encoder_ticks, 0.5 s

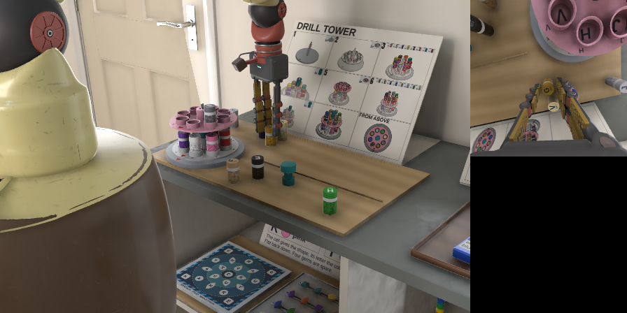R joints -12 37 32 71 0 39 23, 676 139 60, 0 0 -100, 20 98 0, 36. Torso joints 305. Base. Camera -297 -745 550, 64 66 -40, 71 -71 -5
1911,2471,2415,2855,2050,2497,2314,36,305,0,0,2048

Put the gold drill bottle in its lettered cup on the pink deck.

1911,2472,2414,2854,2049,2499,2314,17,305,0,0,2048
